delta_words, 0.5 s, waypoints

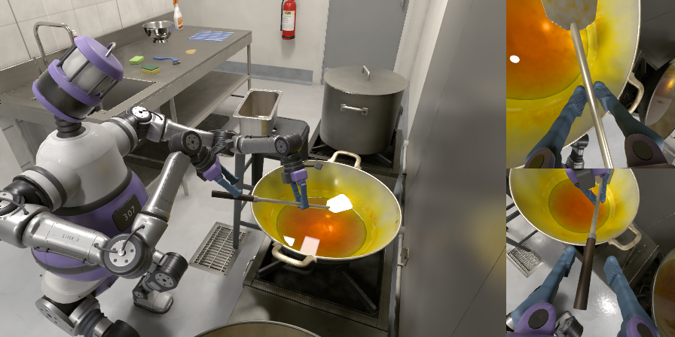R -66 640 819, 60 79 11, 19 0 -98, 48. L 156 756 865, 23 88 -42, 32 -48 -82, 12. Camera 1172, -1 57 82, 100 1 0

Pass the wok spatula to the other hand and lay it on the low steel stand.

R right 10 down 14 away 2 L up 1 tipaway 0 close 12
